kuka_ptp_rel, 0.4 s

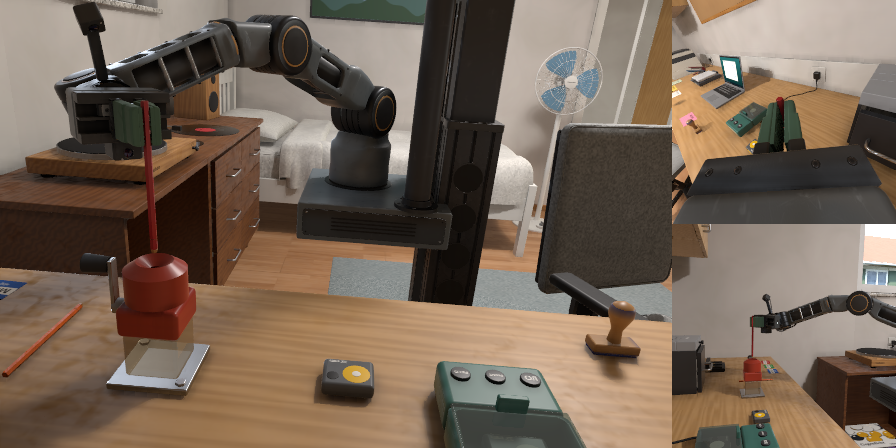R joints -55 60 51 95 77 69, 286 649 284, -66 75 0, 75 66 0, 6. Torso joints 414. Camera 72 1139 371, 3 -94 -34, -100 -5 6

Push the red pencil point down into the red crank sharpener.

PTP_REL {A1 -0.04, A2 2.14, A3 0.51, A4 0.64, A5 0.23, A6 -2.72}
GRIP(0.0)
